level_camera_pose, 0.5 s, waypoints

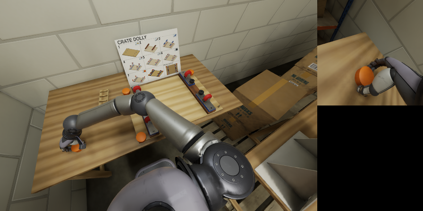R -417 571 120, 0 100 0, -92 0 -38, 54, tips 12 7 104, 20 73 105, 6 73 105, -8 34 55. Base. Head -23 57. Camera 590, 0 84 54, 100 0 0
R396643280500600500408500462054t500500500i500500500m500500500r500500500 B500500500 E500500

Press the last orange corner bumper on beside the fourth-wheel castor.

R396643280500600500408500462032t501517499i499491500m500490499r500500499
